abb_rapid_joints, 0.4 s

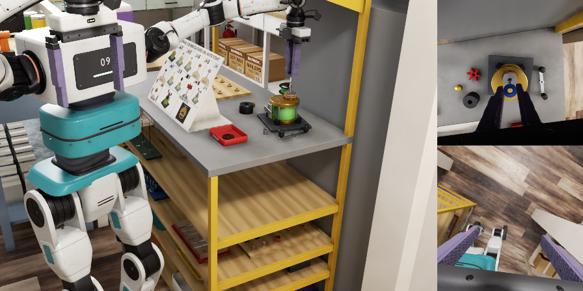R joints 130 43 -89 94 -56 115 -121, 385 -215 390, 0 0 -100, 0 -100 0, 128. L joints 32 103 -28 61 -82 100 -146, 264 730 208, 0 0 -100, 93 -36 0, 26. Torso joints 390. Base. Camera 1231 -768 727, -60 68 -43, 75 67 1
T_ROB_R: MoveAbsJ [130.3,42.5,-88.5,93.7,-56.1,115.1,-120.6], vmax, fine, tool0;
T_ROB_R: g_MoveTo 128.0;
T_ROB_L: MoveAbsJ [32.4,103.0,-28.3,61.1,-82.5,99.6,-145.8], vmax, fine, tool0;
T_ROB_L: g_MoveTo 25.8;
Set_torso [390.5];
Set_base [0.0,0.0,0.0];

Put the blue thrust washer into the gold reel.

T_ROB_L: MoveAbsJ [33.7,103.2,-32.3,62.1,-81.2,97.0,-145.6], vmax, fine, tool0;
T_ROB_L: g_MoveTo 0.0;
